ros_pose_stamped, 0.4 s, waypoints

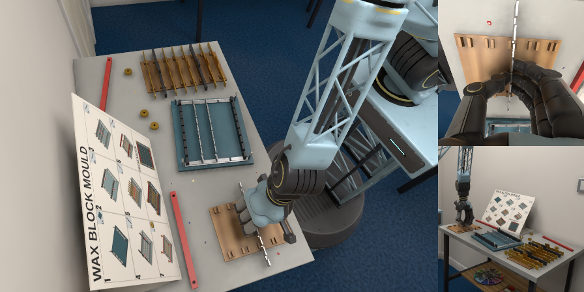R 565 122 837, 9 -1 -100, 98 -16 10, 0, tips 0 -11 175, 30 10 177, 0 9 178, -30 9 178. Camera 836 243 1610, -32 -40 -86, -88 46 11
pose: {position: {x: 0.5648, y: 0.1217, z: 0.8366}, orientation: {x: 0.761, y: 0.647, z: 0.032, w: 0.036}}
gripper: {position: 0.0000}
thumb: {thumb_x: 0.0000, thumb_y: -0.0113, thumb_z: 0.1752}
index: {index_x: 0.0303, index_y: 0.0100, index_z: 0.1774}
middle: {middle_x: 0.0000, middle_y: 0.0093, middle_z: 0.1782}
ring: {ring_x: -0.0303, ring_y: 0.0088, ring_z: 0.1777}

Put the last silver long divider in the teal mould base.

pose: {position: {x: 0.5601, y: 0.1003, z: 0.8902}, orientation: {x: 0.761, y: 0.647, z: 0.033, w: 0.036}}
gripper: {position: 0.0001}
thumb: {thumb_x: 0.0000, thumb_y: 0.0090, thumb_z: 0.1640}
index: {index_x: 0.0303, index_y: -0.0020, index_z: 0.1724}
middle: {middle_x: 0.0000, middle_y: -0.0030, middle_z: 0.1725}
ring: {ring_x: -0.0303, ring_y: -0.0014, ring_z: 0.1724}
